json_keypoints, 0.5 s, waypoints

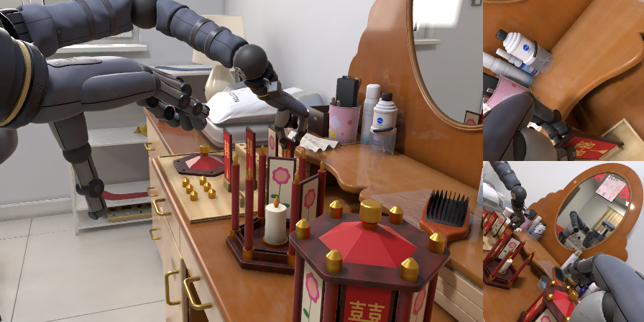R 401 -330 322, 33 37 -86, 58 64 50, 96, tips 15 -12 123, 21 106 124, 4 106 125, -13 107 122, -28 104 102. L 655 294 145, -4 17 -98, -97 -24 0, 1, tips 15 -38 124, 24 -54 126, 6 -54 125, -10 -40 63, -21 -39 57. Base. Camera 464 -749 462, 7 94 -32, 100 -7 1
{"right": {"points": [360.8, -375.1, 426.0, 367.4, -367.5, 293.1, 434.6, -293.0, 351.3], "thumb": [15.0, -12.1, 123.1], "index": [21.1, 105.7, 124.2], "middle": [4.0, 106.3, 125.3], "ring": [-12.5, 106.7, 121.6], "little": [-28.1, 104.4, 102.2]}, "left": {"points": [660.3, 273.1, 262.7, 645.0, 291.1, 144.6, 665.6, 296.2, 144.6], "thumb": [15.3, -38.2, 124.3], "index": [24.0, -54.4, 125.9], "middle": [6.0, -54.4, 125.4], "ring": [-9.7, -40.2, 63.5], "little": [-20.9, -39.1, 57.0]}, "base": [0.0, 0.0, 0.000]}

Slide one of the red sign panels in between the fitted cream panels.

{"right": {"points": [360.9, -375.3, 425.8, 367.5, -367.6, 292.9, 434.7, -293.1, 351.2], "thumb": [14.9, -12.0, 123.1]}, "left": {"points": [660.9, 272.1, 296.5, 646.2, 290.3, 178.4, 665.6, 295.0, 178.4], "thumb": [16.3, -54.7, 118.4], "index": [22.1, -45.7, 122.5], "middle": [5.5, -46.4, 121.4], "ring": [-9.6, -40.5, 58.1], "little": [-20.6, -39.2, 53.6]}}
